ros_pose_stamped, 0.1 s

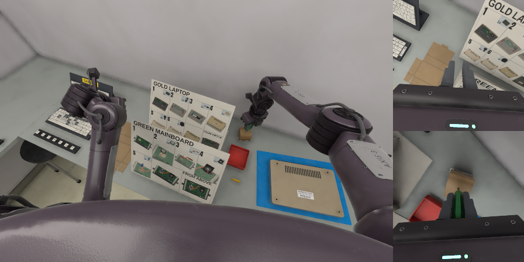R 608 -215 102, 3 1 -100, 46 -89 1, 17. L 495 331 329, 56 6 -83, 10 -99 0, 14. Base. Camera 126 7 812, 52 5 -85, 9 -100 0
right_pose: {position: {x: 0.6076, y: -0.2154, z: 0.1020}, orientation: {x: -0.971, y: -0.238, z: -0.015, w: 0.001}}
right_gripper: {position: 0.0169}
left_pose: {position: {x: 0.4947, y: 0.3306, z: 0.3291}, orientation: {x: -0.954, y: -0.047, z: -0.295, w: 0.016}}
left_gripper: {position: 0.0141}
base: {forward: 0.0000, left: 0.0000, turn_left: 0.000}

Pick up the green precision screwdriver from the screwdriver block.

right_pose: {position: {x: 0.6063, y: -0.2159, z: 0.1248}, orientation: {x: -0.971, y: -0.238, z: -0.015, w: 0.001}}
right_gripper: {position: 0.0001}
left_pose: {position: {x: 0.4947, y: 0.3308, z: 0.3291}, orientation: {x: -0.954, y: -0.047, z: -0.295, w: 0.017}}
base: {forward: -0.0001, left: -0.0002, turn_left: 0.000}
